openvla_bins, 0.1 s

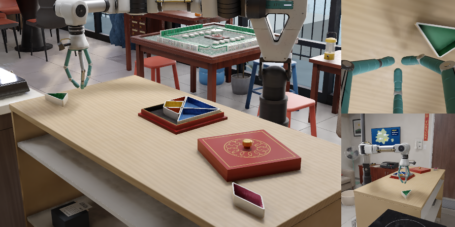R -347 -111 1964, 2 94 35, -37 -32 87, 14, tips 0 -14 200, 12 6 199, -12 6 200. Base. Camera 652, -1 -94 -35

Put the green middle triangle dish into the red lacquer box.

110 128 134 128 132 130 21 128 128 128 128 128 128 128 128 128 128 128 128
